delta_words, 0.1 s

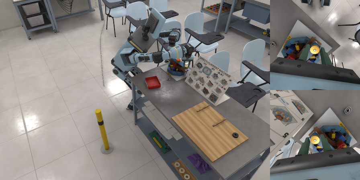R 469 1254 1714, 0 100 0, -100 0 4, 37. L 340 1254 1930, 0 100 -1, 54 1 84, 37. Base. Camera 1395, -3 67 74, 100 4 0

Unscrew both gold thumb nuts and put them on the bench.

R right 0 cw 26 L right 0 cw 26 B500500500
